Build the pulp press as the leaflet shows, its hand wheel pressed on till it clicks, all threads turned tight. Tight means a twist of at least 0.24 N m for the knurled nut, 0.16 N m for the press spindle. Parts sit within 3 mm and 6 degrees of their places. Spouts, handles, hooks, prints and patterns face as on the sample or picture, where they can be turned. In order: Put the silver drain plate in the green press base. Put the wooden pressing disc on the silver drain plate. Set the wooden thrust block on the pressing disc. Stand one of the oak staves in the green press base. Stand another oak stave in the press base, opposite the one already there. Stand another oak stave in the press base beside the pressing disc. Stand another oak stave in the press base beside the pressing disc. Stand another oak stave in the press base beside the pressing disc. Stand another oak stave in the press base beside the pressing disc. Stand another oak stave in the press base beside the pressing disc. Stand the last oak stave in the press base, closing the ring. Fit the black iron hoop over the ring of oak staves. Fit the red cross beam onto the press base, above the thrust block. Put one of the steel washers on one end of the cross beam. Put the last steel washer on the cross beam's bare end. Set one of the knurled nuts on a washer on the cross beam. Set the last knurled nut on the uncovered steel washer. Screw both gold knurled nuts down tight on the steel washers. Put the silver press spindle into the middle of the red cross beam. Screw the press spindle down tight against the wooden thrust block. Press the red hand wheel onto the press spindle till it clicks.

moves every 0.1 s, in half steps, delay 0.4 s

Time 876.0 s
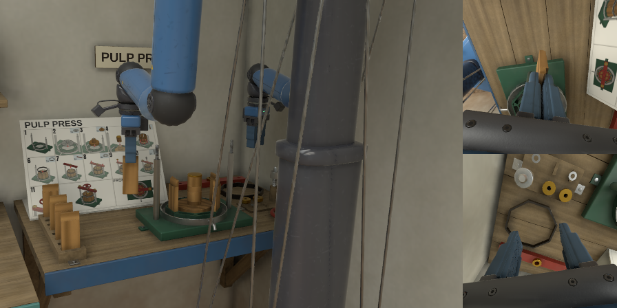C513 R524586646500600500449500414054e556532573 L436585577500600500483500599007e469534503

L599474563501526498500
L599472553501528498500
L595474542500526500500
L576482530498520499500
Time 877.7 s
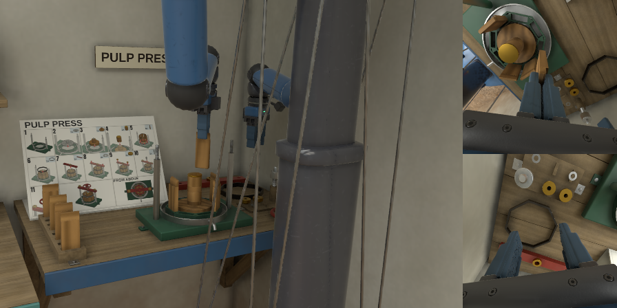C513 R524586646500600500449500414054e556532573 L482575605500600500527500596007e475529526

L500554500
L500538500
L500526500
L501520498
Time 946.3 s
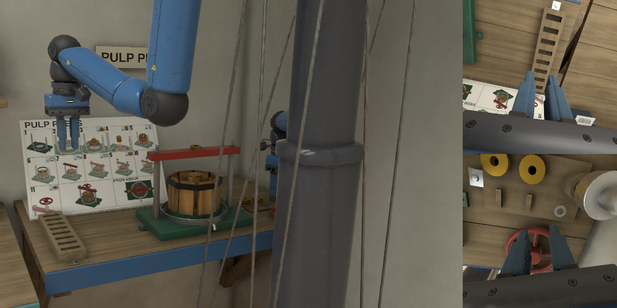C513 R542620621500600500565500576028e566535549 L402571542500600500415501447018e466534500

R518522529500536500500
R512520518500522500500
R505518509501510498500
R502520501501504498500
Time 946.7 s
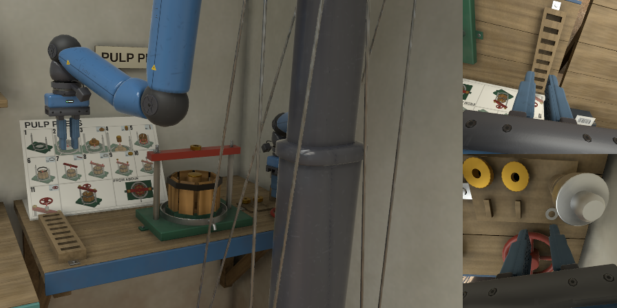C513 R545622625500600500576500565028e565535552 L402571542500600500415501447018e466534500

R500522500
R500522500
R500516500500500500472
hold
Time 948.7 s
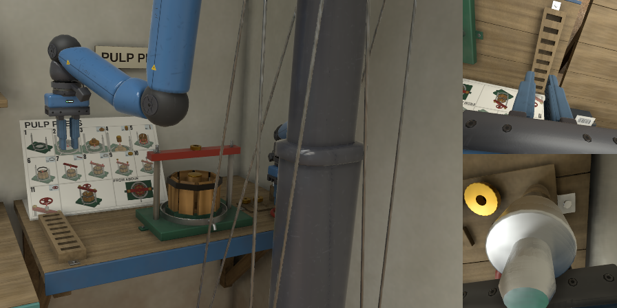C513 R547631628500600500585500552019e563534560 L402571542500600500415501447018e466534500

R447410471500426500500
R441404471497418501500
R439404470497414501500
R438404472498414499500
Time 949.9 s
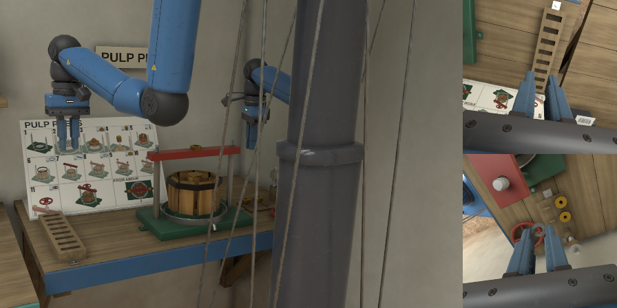C513 R518579613500600500464500593019e566535551 L402571543500600500415500447018e466534500

hold
hold
hold
R493502495
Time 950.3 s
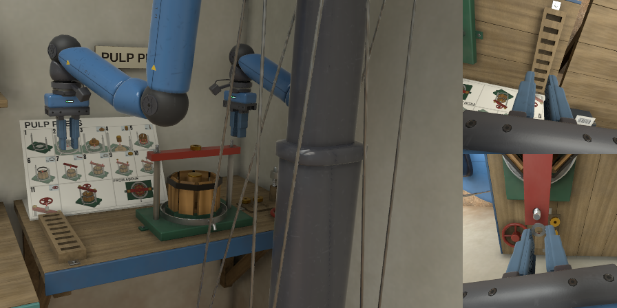C513 R507571608500600500431500573019e563535554 L402571543500600500415500447018e466534500

R489504491
R492510492
R497518497
R500520500
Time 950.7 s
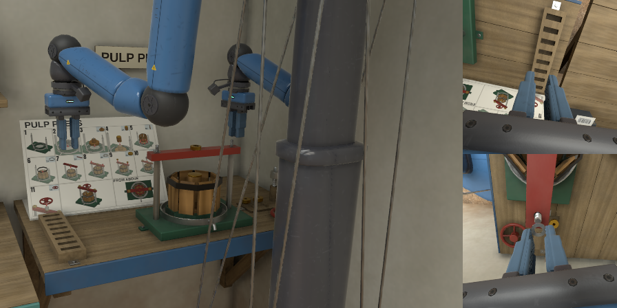C513 R507571607500600500430500571019e562535554 L402571543500600500415500447018e466534500

R500518500
R500518500
R500518500
hold
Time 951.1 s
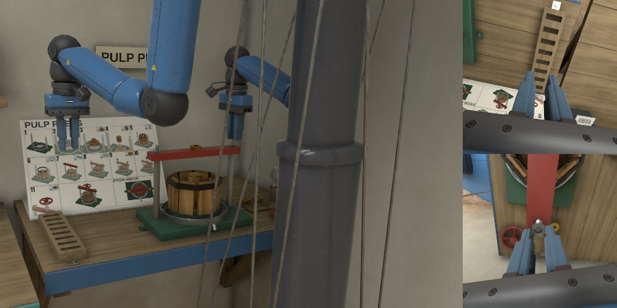C513 R505574606501600500430500571019e563535554 L402571543501600500415501447018e466534500

hold
R500500500
hold
R500500500500500500510
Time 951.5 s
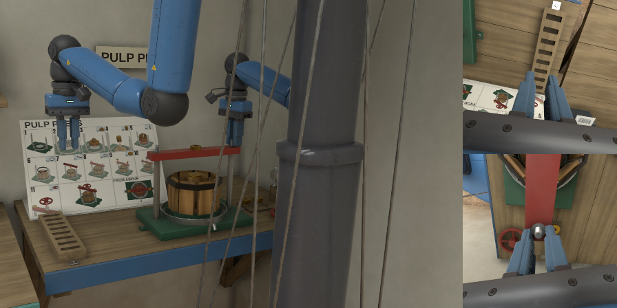C513 R505578606500600500430500571019e563535553 L402571543500600500415500447018e466534500

hold
hold
hold
R500496500
R500482500
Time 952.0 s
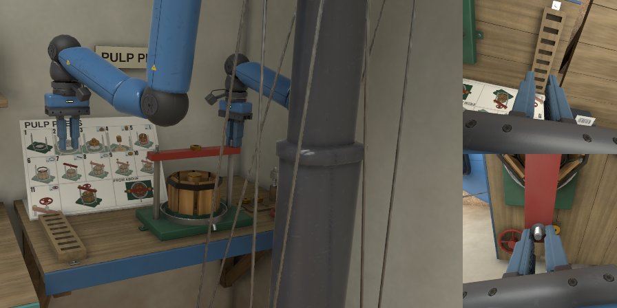C513 R505578606500600500430500571019e563535553 L402571543500600500415500447018e466534500

R502466501
R507468505500502500500
R515480511500506500500
R530504526500516500500
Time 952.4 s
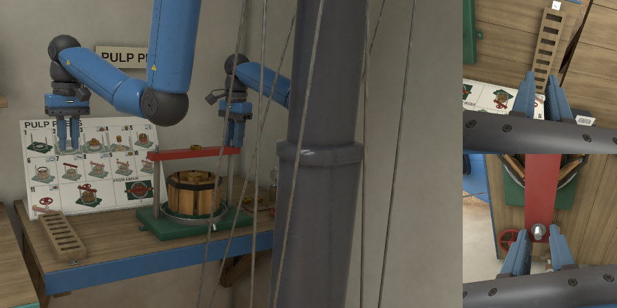C513 R505578606500600500430500571029e563535553 L402571543500600500415500447018e466534500

R542530539500528500515
R540562545500540500500
R528586547500550500500
R519600543500556500500
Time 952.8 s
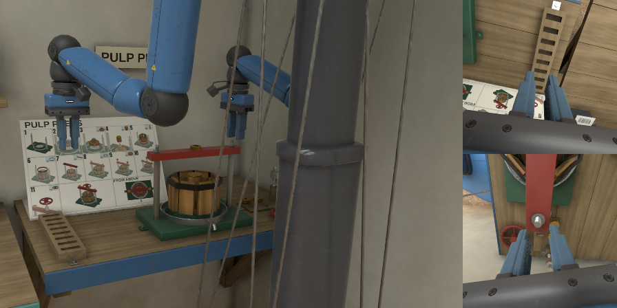C513 R506572607500600501431500573029e563535554 L402571543500600500415501447018e466534500

R512606538502556501500
R509608536502558501500
R507608535500558500500
R506600533500554500500
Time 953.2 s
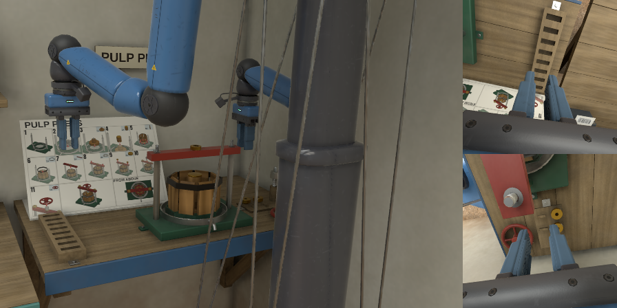C513 R514584616500600500455500589029e563535554 L402571543500600500415500447018e466534500

R505588528502548501500
R504566521502538501500
R501544513502524501500
R500522506502512501500
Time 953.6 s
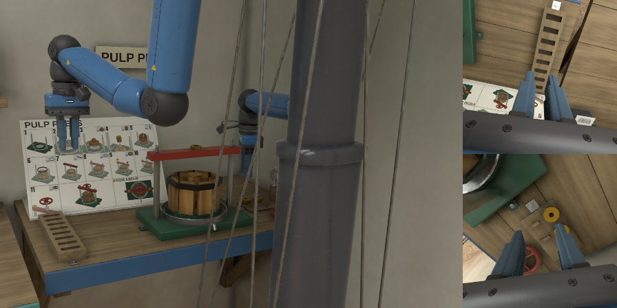C513 R517608624500600499497501600044e560534559 L402571543500600500415501447018e466534500

hold
hold
hold
hold
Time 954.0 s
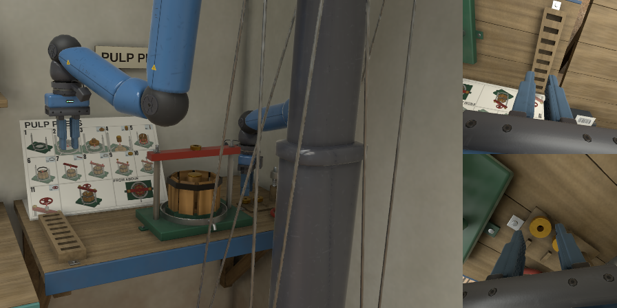C513 R518623629500600499525501597044e556533566 L402571543500600500415500447018e466534500

R500510500
R499522497501500498500
R499526497
R500524500
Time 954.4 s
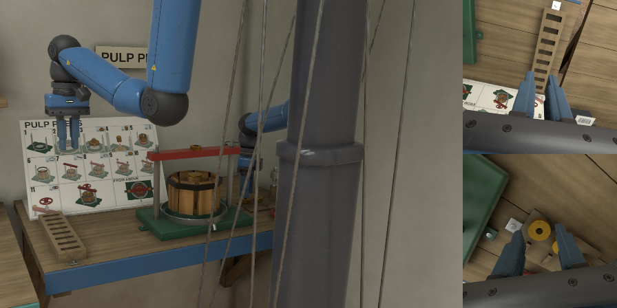C513 R518624630499600500527500596044e556533567 L402571542500600500415501447018e466534500

R500514500
hold
hold
R500500500500500500460
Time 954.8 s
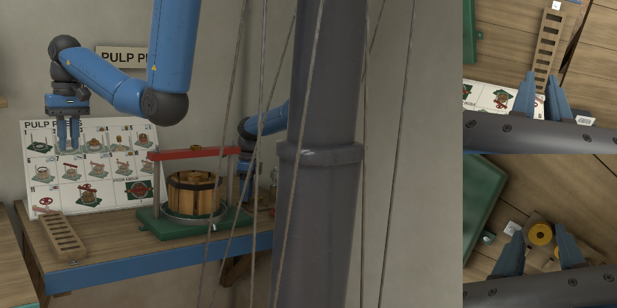C513 R518628629500600500527500596044e555533568 L402571543500600500415500447018e466534500

R500500500500500500460
R500498500500500500460
hold
R500500500500500500467
hold
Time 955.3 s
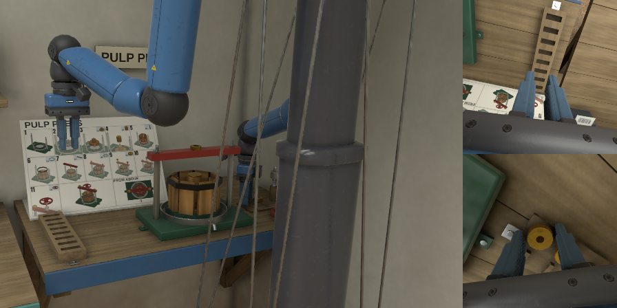C513 R518630629500600500527500596044e554532569 L402571543500600500415500447018e466534500

hold
hold
hold
hold
hold
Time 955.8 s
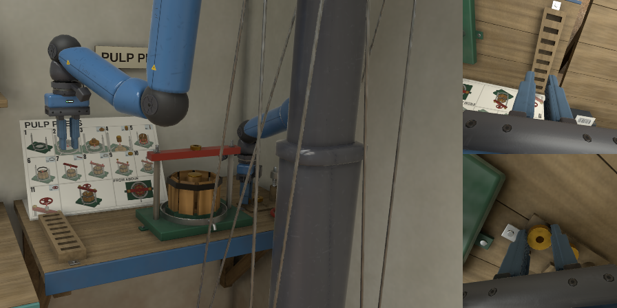C513 R517630629500600500527500596032e554532569 L402571543500600500415500447018e466534500

R500480500
R494460500500498500500
R468442498498494499500
R444428494498492499500
R423424487498490499500
R411426480498488499500
R409424473499484502500
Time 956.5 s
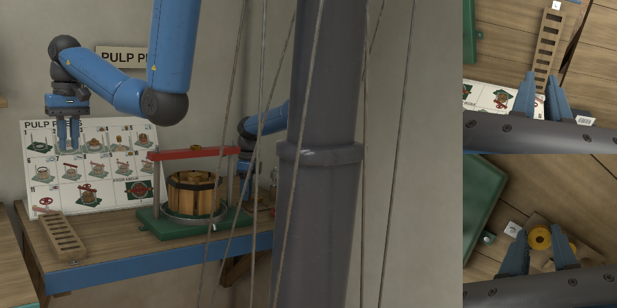C513 R517626629500600500526500596032e555533567 L402571543500600500415500447018e466534500

R413422464499484502500
R419422455498484499500
R421420450498482499500
R426422443499482502500
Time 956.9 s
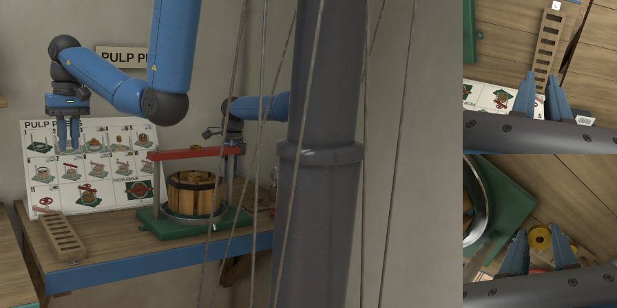C513 R501610626501600500519500598032e551532568 L402571543500600500415500447018e466534500

R429426437499482502500
R431430432500482500500
R432432424500482500500
R435440416499482502500
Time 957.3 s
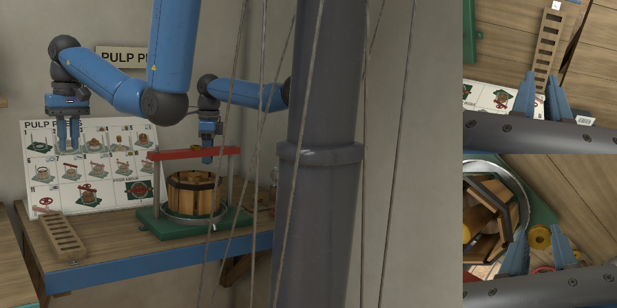C513 R483592617501600500506500600032e545531568 L402571543500600500415500447018e466534500

R440450410497482501500
R447466404498482499500
R453484406500484500500
R462500425500488500500
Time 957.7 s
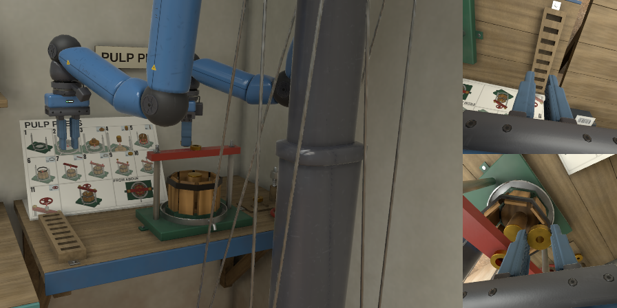C513 R468577602500600500492500600032e538529566 L402571543500600500415500447018e466534500

R473508450500492500500
R487506475
R498502495499498502500
hold
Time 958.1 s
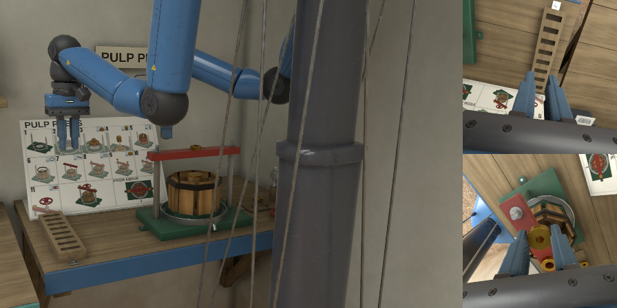C513 R456569581500600500479500598032e531528561 L402571543500600500415500447018e466534500

R502500501
hold
R498508499
R498518499
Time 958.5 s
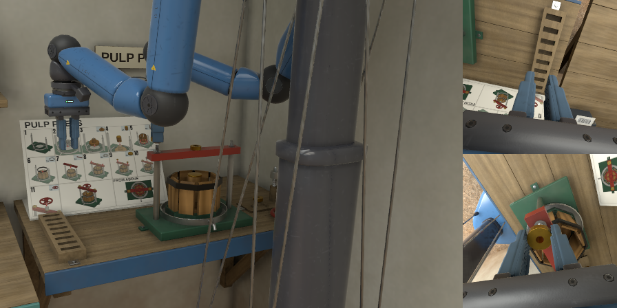C513 R452570574500600500475500597032e529527559 L402571542501600500415501447018e466534500

R500522500
R502520501499500502500
R502512501
hold
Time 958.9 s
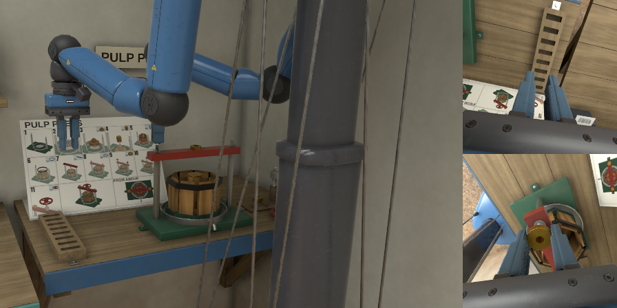C513 R452571575500600500475500597032e529527559 L402571543500600500415500447018e466534500

hold
R500502500500500500510
hold
hold
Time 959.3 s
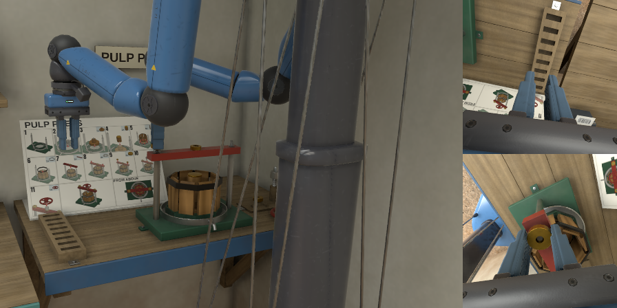C513 R452575575499600500475500597032e530527559 L402571543500600500415501447018e466534500

hold
hold
hold
R500496500
R500480500
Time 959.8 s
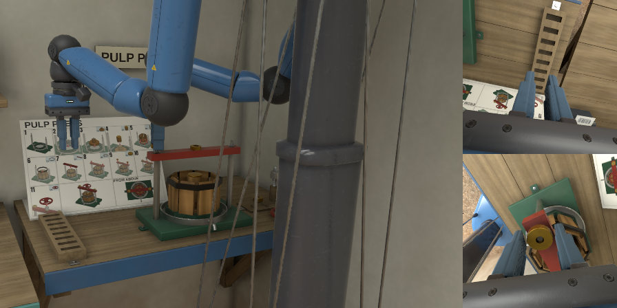C513 R452575575499600500475500597042e530527559 L402571543500600500415500447018e466534500

R501464503500498500500
R511464515499486497500
R524474536498468495500
R541486563498446495500
R556500584496428494500
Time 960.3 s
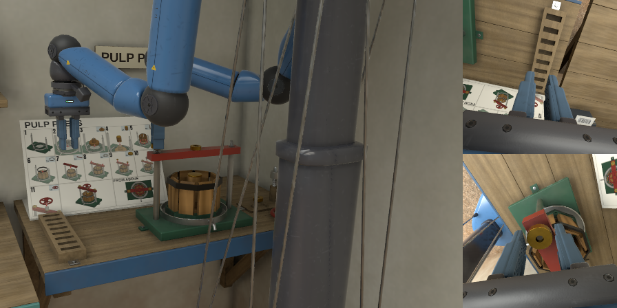C513 R452574575499600500475500597042e530527559 L402571543500600500415500447018e466534500

R566516595494418493500
R572528597494412493500
R578542589492412494500
R579554581492412494500
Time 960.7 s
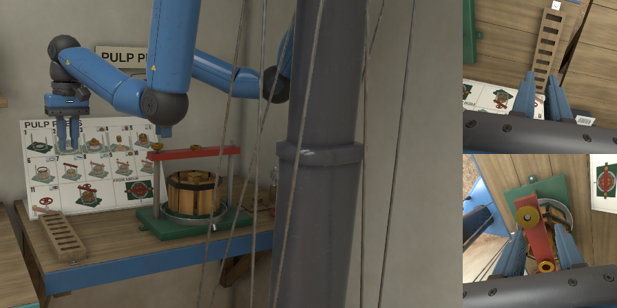C513 R457568583502600499452502588042e531527562 L402571542501600500415501447018e466534500

R582564567492416494500
R586572558490418494500
R589576551489420495500
R589576546488422497500
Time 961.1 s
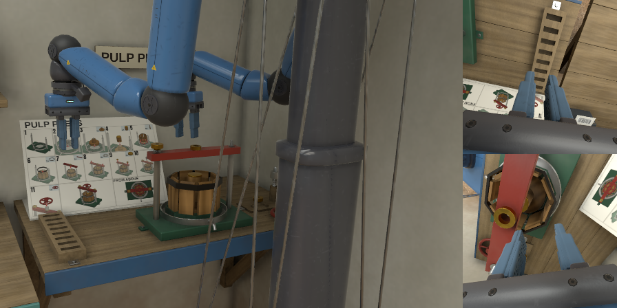C513 R472574603508600497410509542042e537529567 L402571543500600500415501447018e466534500

R590578544486424496500
R591578542486424496500
R589578542486426496500
R587580541486426496500
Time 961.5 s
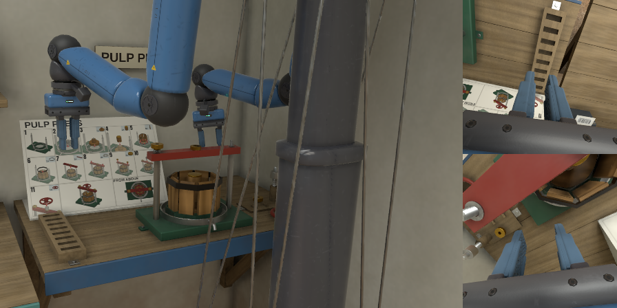C513 R491589617514599495403513481042e545531569 L402571543501600500415501447018e466534500

R581576539486430498500
R572568535486438498500
R554550527490454498500
R534532517494470498500
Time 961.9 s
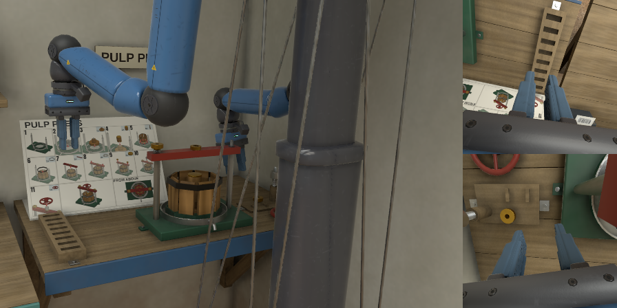C513 R511606626520598494429510430042e550531570 L402571543500600500415501447018e466534500

R516516509498484499500
hold
hold
hold
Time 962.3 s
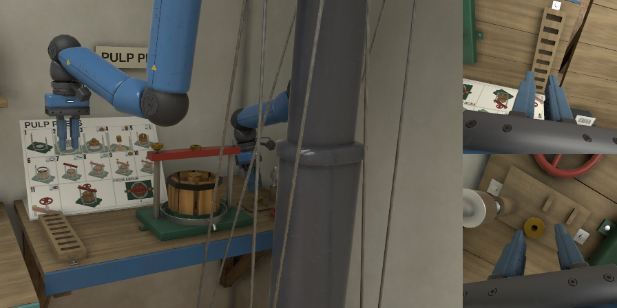C513 R527621633524597493467501406042e550530576 L402571543500600500415500447018e466534500

R500512500
R500524500
R497526501
R497524501
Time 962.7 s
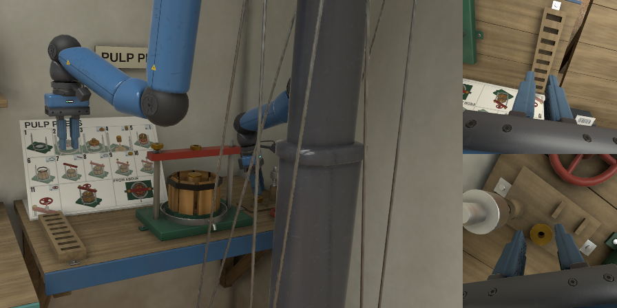C513 R529623635525597494474500404042e550530577 L402571543500600500415501447018e466534500

R500514500498500499500
hold
hold
R501500498500500500460
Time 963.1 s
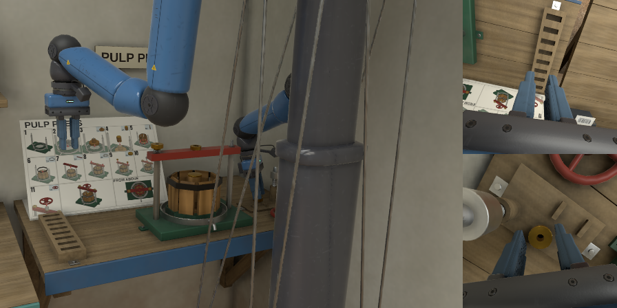C513 R529627635525597493474500404042e549529579 L402571543500600500415500447018e466534500

R501500498500500500460
R500500500500500500460
hold
R500500500502500501462
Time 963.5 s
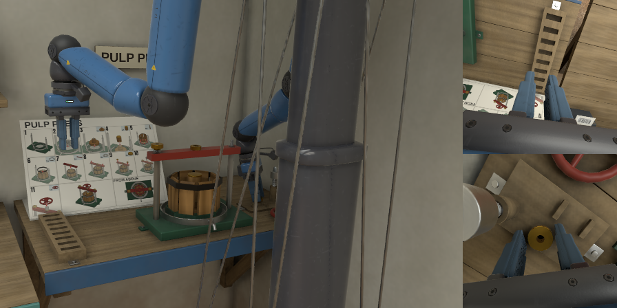C513 R529629635525596493474500404042e547528582 L402571543500600500415500447018e466534500

hold
hold
hold
hold
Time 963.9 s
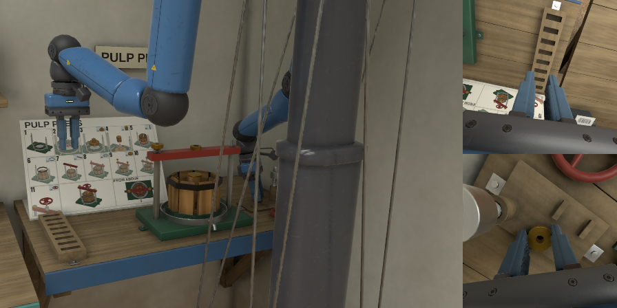C513 R529629635525597493474500404032e547528582 L402571543500600500415500447018e466534500

hold
R500480500 L510498506500486500528
R498460499499496502500 L521498513500470500500
R490440492498480506500 L536496522502450501500
R481424483499460508500 L551494528502430501500
R472408473497434512500 L561494534503416499500
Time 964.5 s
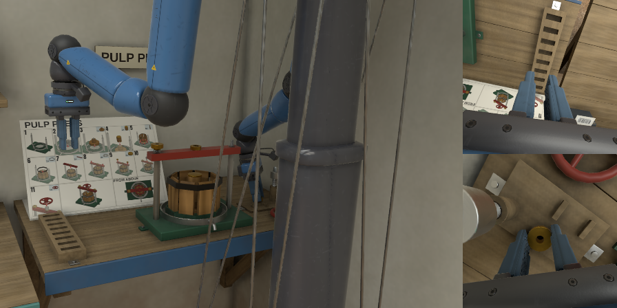C513 R529629635525597493474500404032e548528581 L402571543500600500415500447018e466534500

R465398466496414514500 L564494538503408499500
R462392462497406512500 L566494539503404497500
R462392462501404509500 L564494540503404497500
R462396462504402506500 L564494540503406497500
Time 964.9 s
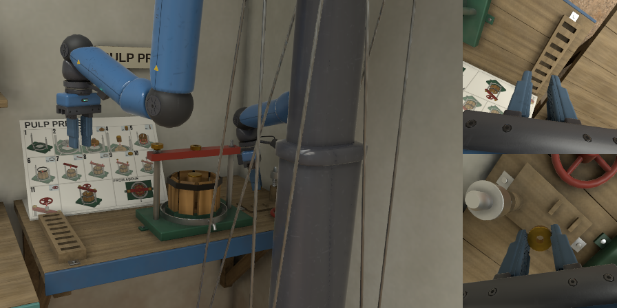C513 R526617633522597496489499401032e553532571 L410570547500600501440500420032e469534498

R460400461505404504500 L564494540503408497500
R459408459506406500500 L564494538503410497500
R457416452509406499500 L563494537503408497500
R458438445512410498500 L562496539504406495500
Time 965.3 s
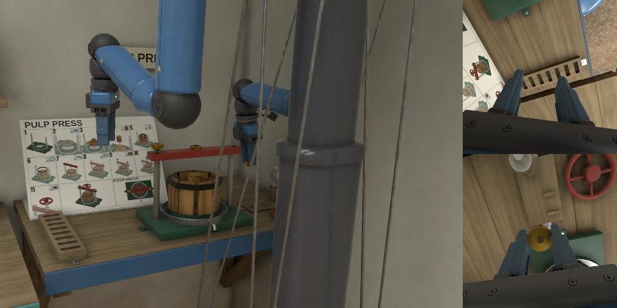C513 R518594625512599507554500416032e560534557 L424569556500600503506503400046e473535496

R461464443513416495500 L561498541502406494500
R473486452511434494500 L554504538500410496500
R484502465508456497500 L544510534497416497500
R493506482503476499500 L531514524495434496500
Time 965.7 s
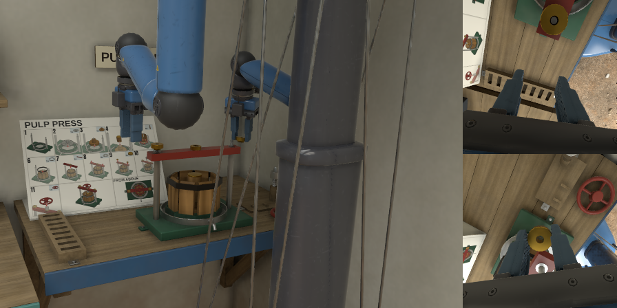C513 R510573616501598518596504472032e565535552 L438567564499600504568504427046e473535494

L517514516494454498500
L507510509496474498500
R500500500
hold
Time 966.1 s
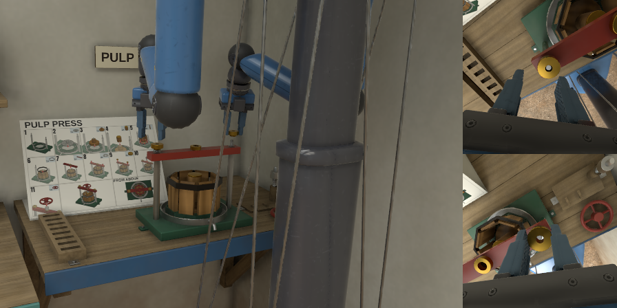C513 R504569605494597525598500521032e571534548 L450568572499600503599502486046e472535498

hold
hold
hold
R500506500 L500508500500500500495
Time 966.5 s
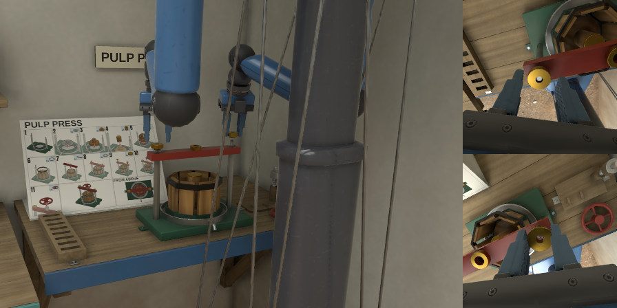C513 R503569605493597525597500525032e572534548 L452571575500600500600500508046e472534500

R499512502502500501500 L500518500
R500514500 L501520498
R498514499 L501518498
R500516500
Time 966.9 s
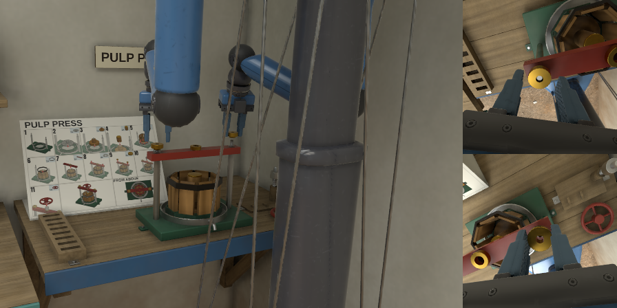C513 R503569604493597525597500525032e572534547 L452570575500600500600500508046e472534500

R500514500 L500502500
R500508500
hold
L500500500
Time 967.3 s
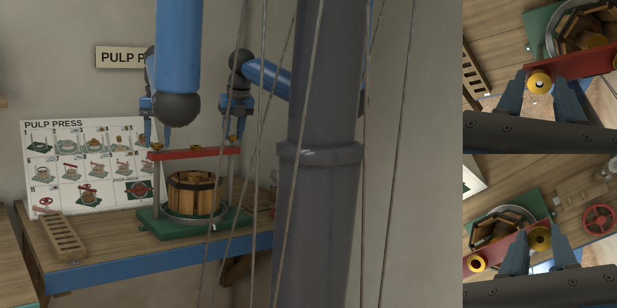C513 R503573605493596526597500525032e572534547 L452574575500600500600500508041e472534499

hold
R502502501500500500510
R502502501500500500509
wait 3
R500500500
R498500499499496497500
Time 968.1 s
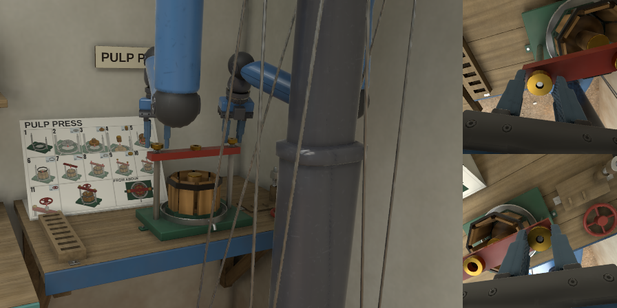C513 R503574605493596526597500525032e573534547 L452575575500600500600500508041e472534499

R499500497487476490500
R499500497474456485500
R501500498469446485500
R501500498470446488460 L499500502500500500460
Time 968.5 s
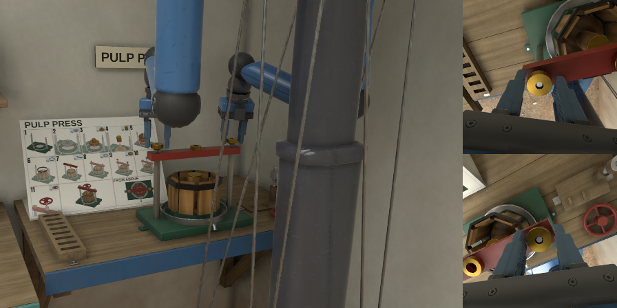C513 R503575605493596526597500525041e573534547 L452575575500600500600500508041e472534499

R501498498481466494500 L500500500
hold
hold
hold
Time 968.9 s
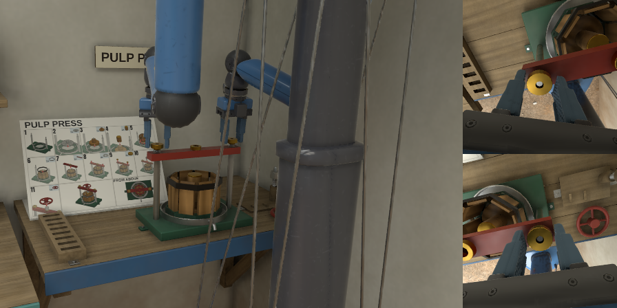C513 R503575604497600509586498551041e566535551 L452575575500600500600500508041e472534499

hold
R503500499500506500500 L501498498500506500500
R503500499501532498500 L501498498500530500500
R503500499501562498500 L501498498500560500500
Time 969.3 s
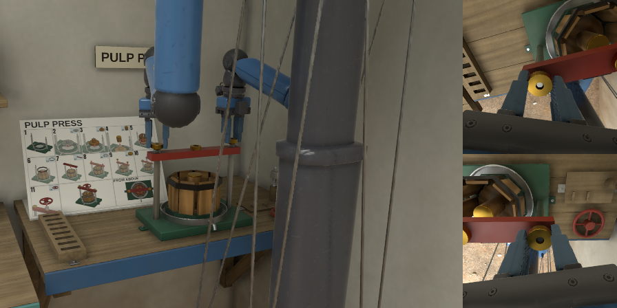C513 R503575604499600500577500564032e563535553 L452575575500600500600500508033e472534499

R503500499500590500500 L501498498500590500500
R503500499498608499500 L501498498500610500500
R501500498498616499500 L501498498500616500500
R501500498501618498500 L501498498500618500500
